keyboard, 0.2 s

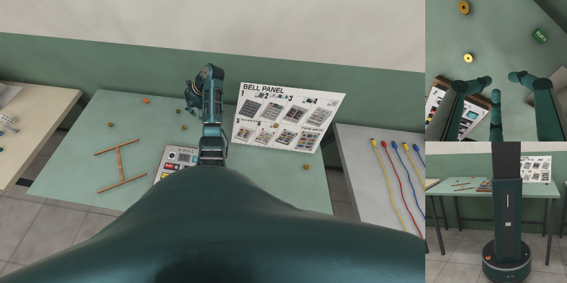R -69 606 472, 0 100 0, 100 0 -9, 30, tips 0 -18 153, 30 17 152, -16 9 152. Base. Head -7 62. Camera 1571, 0 88 47, 100 0 0

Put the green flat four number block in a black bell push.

B 33 -1 -4.3
